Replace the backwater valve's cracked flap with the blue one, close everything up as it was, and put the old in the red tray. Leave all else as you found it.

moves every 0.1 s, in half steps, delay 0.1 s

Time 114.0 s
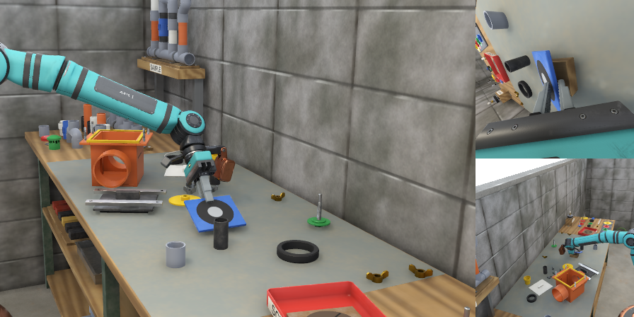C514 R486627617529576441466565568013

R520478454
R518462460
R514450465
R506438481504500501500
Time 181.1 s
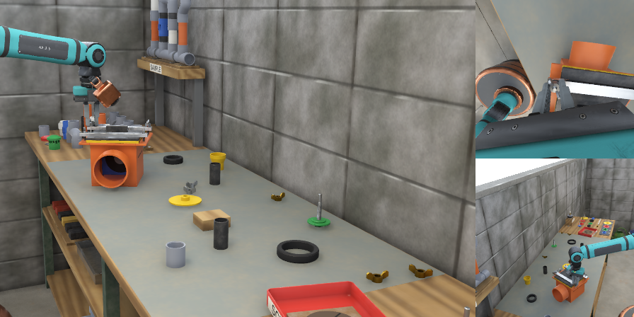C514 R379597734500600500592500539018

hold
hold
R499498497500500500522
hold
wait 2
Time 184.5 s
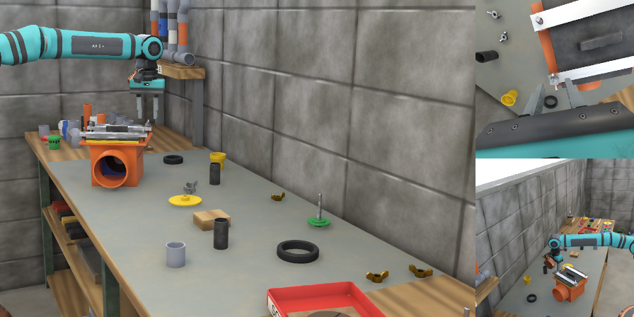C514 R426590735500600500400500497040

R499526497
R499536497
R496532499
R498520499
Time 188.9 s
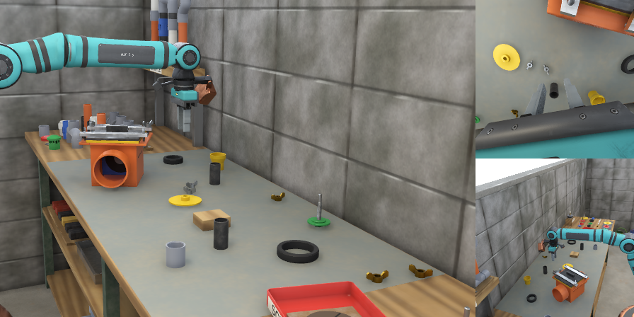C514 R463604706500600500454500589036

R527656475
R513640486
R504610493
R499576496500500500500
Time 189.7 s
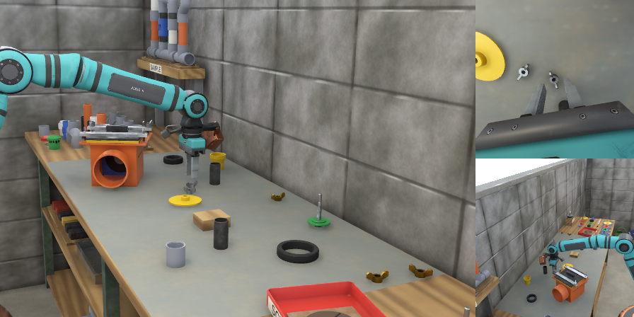C514 R466631704500600500454500589036

hold
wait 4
R499514496500482500500
R500532494500466500500
R500544494500468500500
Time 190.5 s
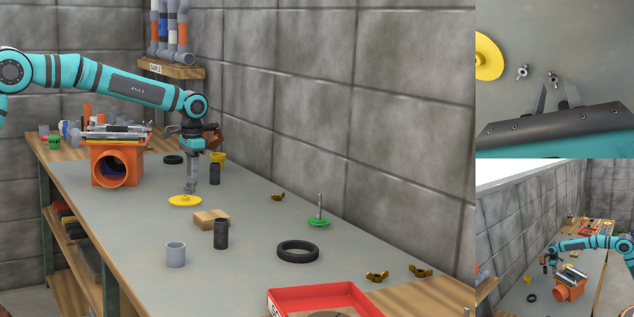C514 R466634703500600500447500585036

R499540496
R497526497
R497512497500498500464
hold
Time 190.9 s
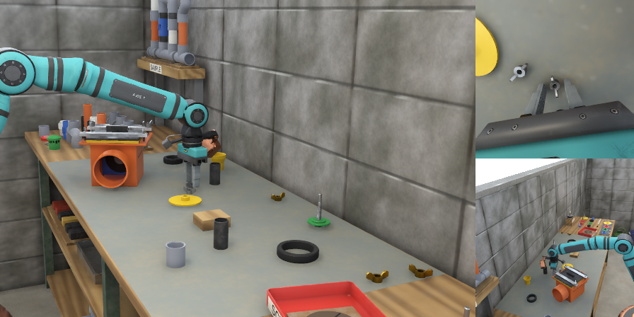C514 R466639703500600500440500580034

hold
hold
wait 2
R498474499
R498446499502504501500
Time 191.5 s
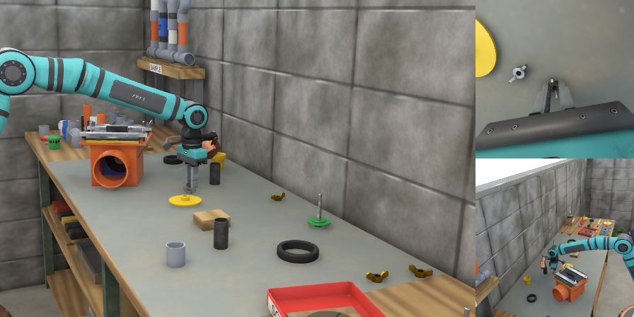C514 R466638703500600500440500580017

R498400499502526501500
R494366498500550500500
R490342499500568500500
R481332500500576500500
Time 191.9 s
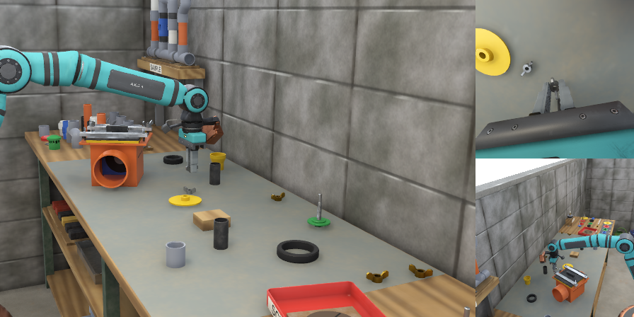C514 R465616703500600500465500594017

R470332501500578500500
R455338502500578500500
R430356506500576500500
R404382508500576500500
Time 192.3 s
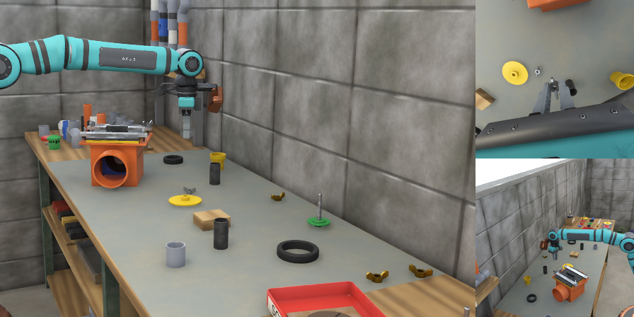C514 R457590704500600500510500599017

R373422512500576500500
R356458515500574500500
R363488513499566502500
R387506510499552502500
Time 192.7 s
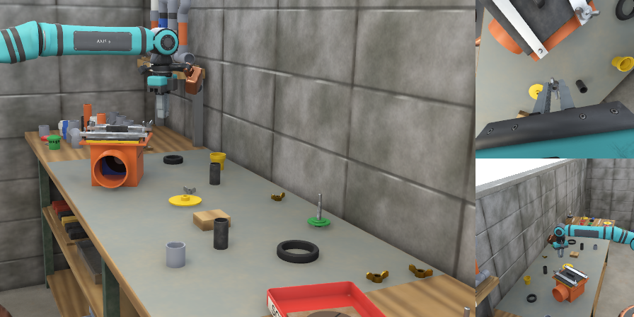C514 R437583706501600500546499589017

R426518507499534502500
R457522502
R479516499
hold
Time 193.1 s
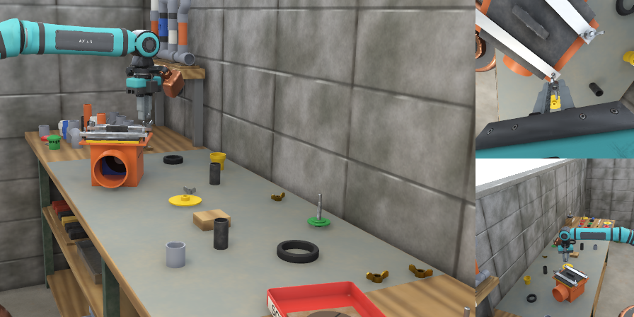C514 R427587707500600500559500581017

R496500499
hold
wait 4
R498512499
R498526499
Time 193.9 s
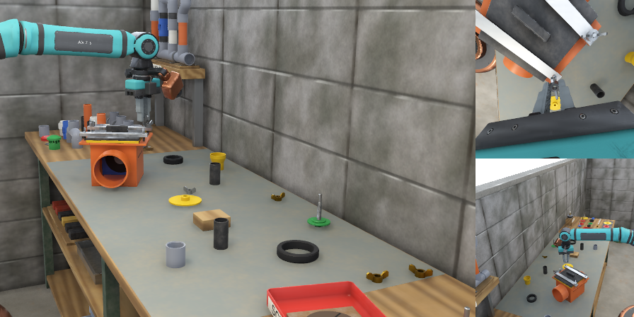C514 R427587707500600500559500581017

R498534499
R498532499
R496520499
hold
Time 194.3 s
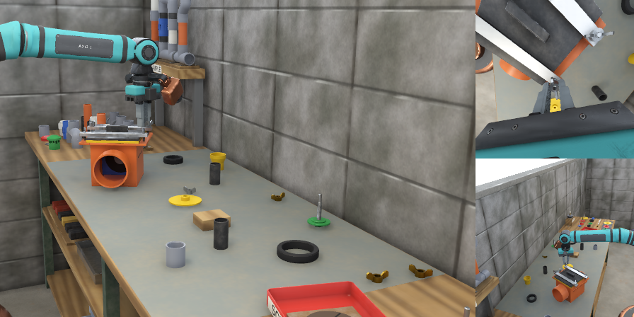C514 R427593708500600500559500581017

hold
R499498497
hold
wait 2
R499506497
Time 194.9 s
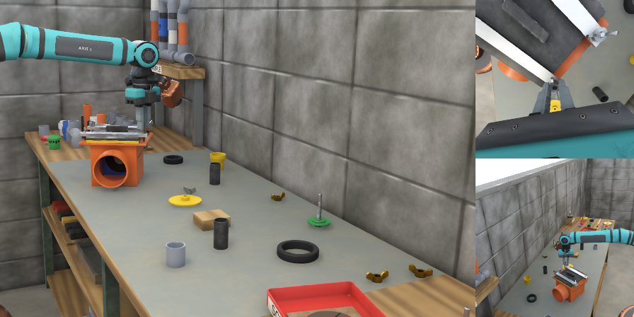C514 R427594708500600500559500581017

R499514497500506500500
R499514497500538500500
R499508497500574500500
R498502499500604500500
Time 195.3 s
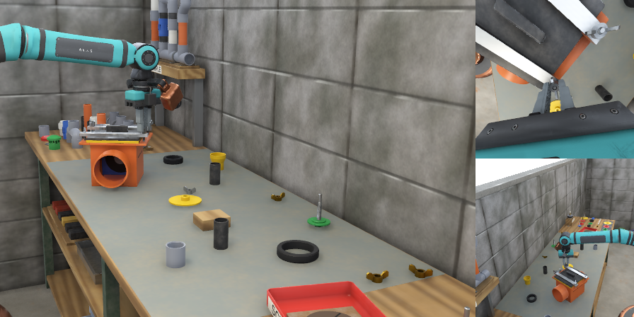C514 R427595708500600500577500563017

R498502499500618500500
R498502499500620500500
R498502499500612500529
R499502497500580500500
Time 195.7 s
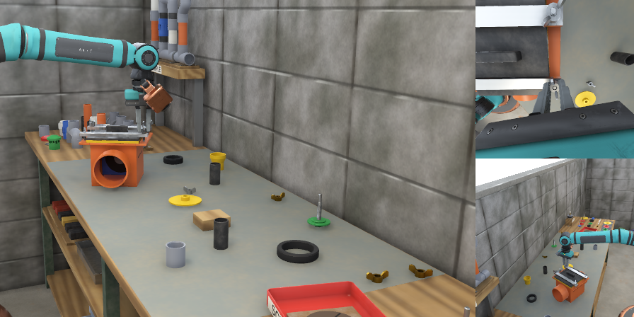C514 R427596708500600500600500508024

hold
hold
R497496497500496500500
R498494499500462500500
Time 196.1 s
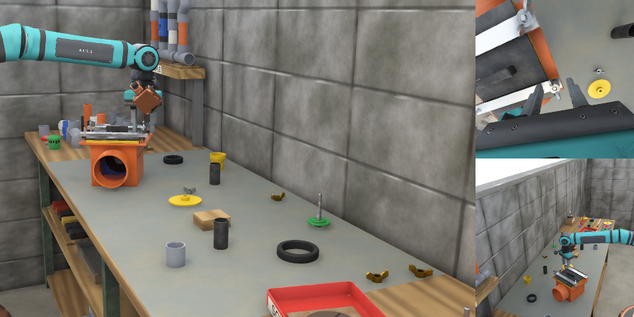C514 R427596708500600500600500490046

R497490495500424500500
R503490472500396500500
R503492448500392500500
R495496439501422498500
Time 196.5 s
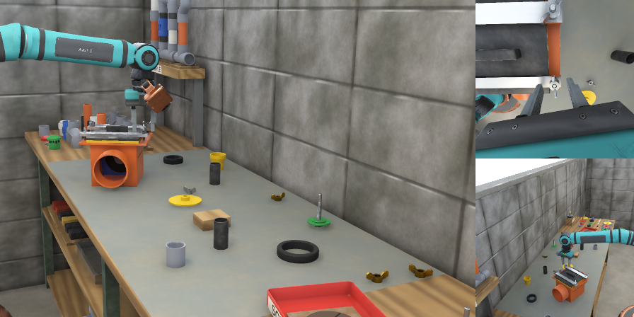C514 R428595703500600500589501546046

R482496447501458498500
R469498462
R460498476
R454498493500500500500
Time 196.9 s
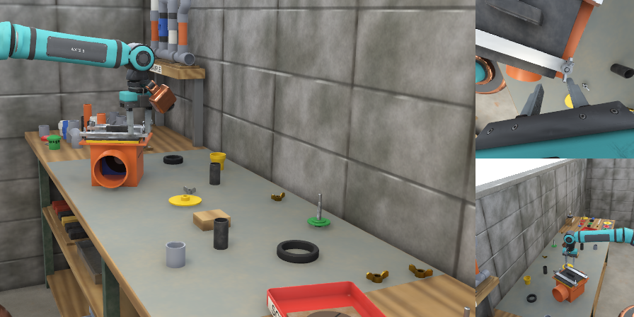C514 R423595697500600500583500556046

R453496509
R455498527
R462496538
R472498545
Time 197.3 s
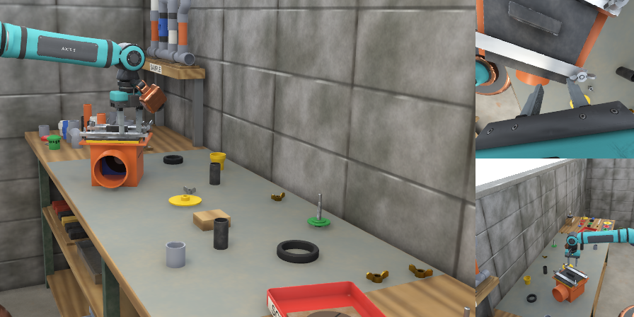C514 R416595700500600500583500556046

R484498547
R502498543
R518498535
R518496521
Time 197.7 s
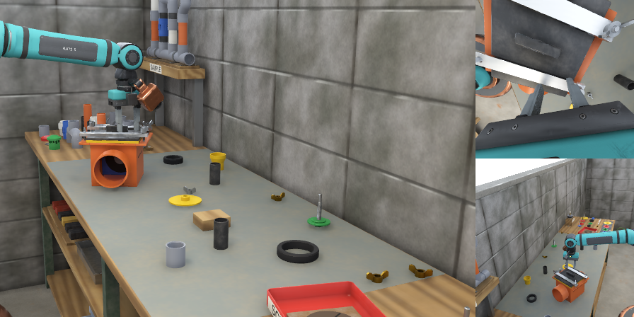C514 R416595708500600500583500556045

hold
hold
hold
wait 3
R513498504
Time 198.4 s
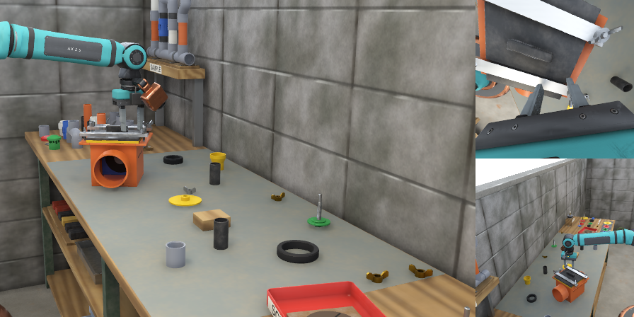C514 R417595709500600500583500556045

R528498510
R542498500
R546498484
R542498463
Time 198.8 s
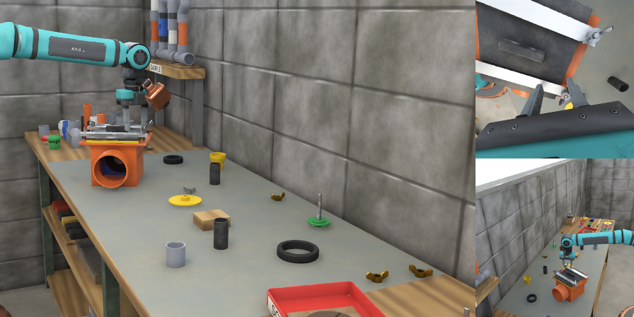C514 R422595710500600500583500556045

R533496452
R519496445
R501496446
R482498452
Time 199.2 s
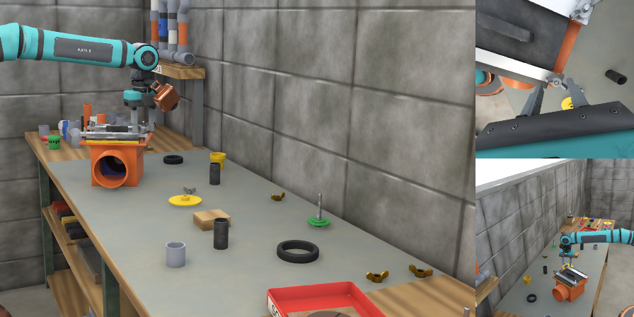C514 R427595702500600500583500556046

R469498462
R458498475
R453498490
R450496511
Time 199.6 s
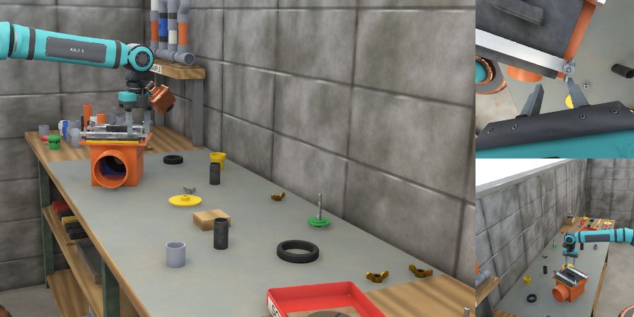C514 R422595697500600500583500556046

R454498529
R463496542
R473498550
R489498551
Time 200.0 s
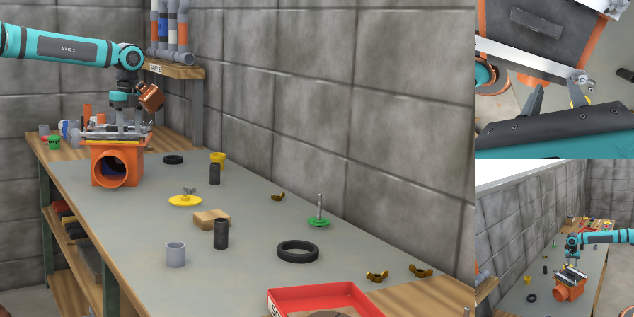C514 R415595703500600500583500556046

R507498547
R526498536
R536498525
R544498506
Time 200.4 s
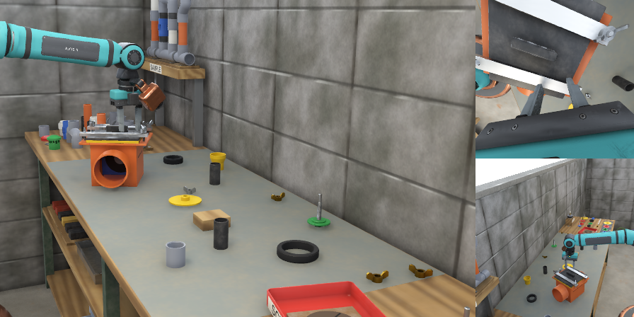C514 R418596710500600500583500556045

R547498491
R546498471
R537498458
R524496447
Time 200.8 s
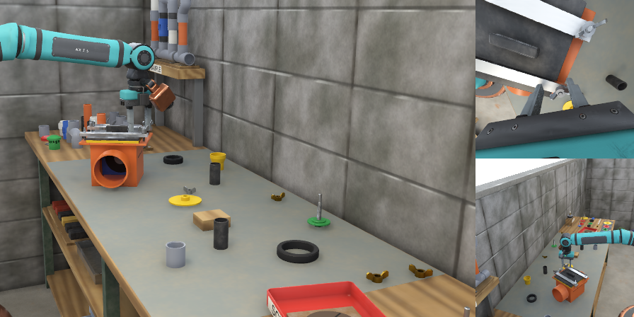C514 R426596707500600500583500556046

R511496442
R492496449
R475498456
R462498470
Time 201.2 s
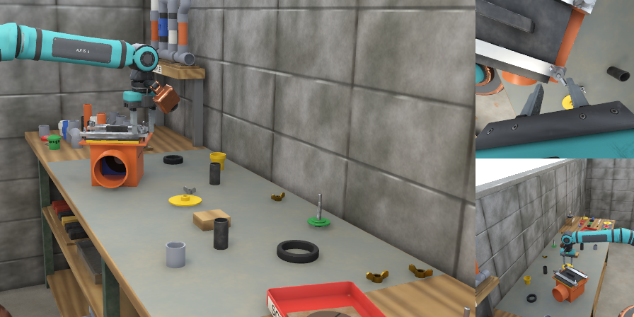C514 R427596700500600500583500556046

R453498482
R451496502
R451498521
R457496538
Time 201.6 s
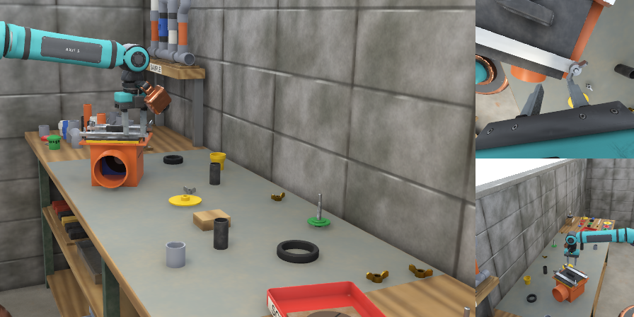C514 R419596698500600500583500556046

R468498546
R483498551
R500498549
R518498542
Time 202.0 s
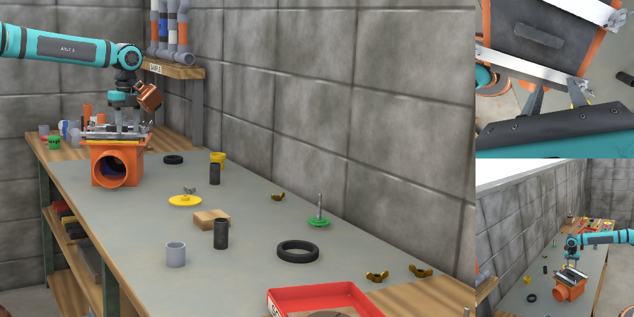C514 R415596705500600500583500556045

R532496532
R542498514
R547498499
R546498477
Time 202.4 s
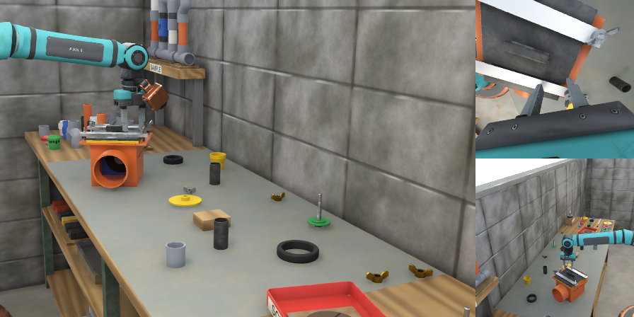C514 R421596710500600500583500556045

R541498461
R529498451
R519498445
R499496447
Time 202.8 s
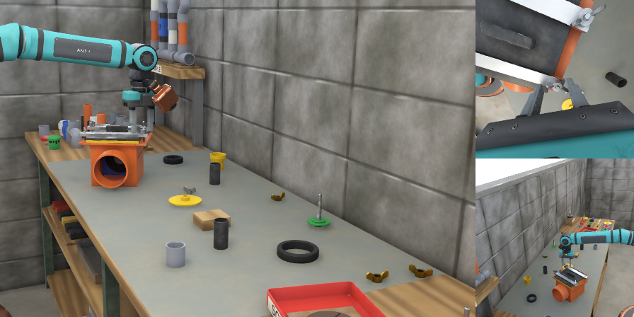C514 R427596704500600500583500556046

R482496452
R466496463
R458498475
R451498494
